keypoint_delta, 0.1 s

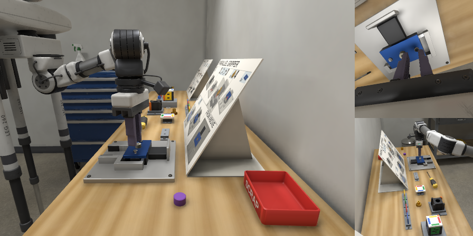R -110 190 473, 0 100 -1, -20 -1 -98, 20. Base. Camera 1065, 0 28 96, 100 1 0

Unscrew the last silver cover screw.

R500500510518500493484500509
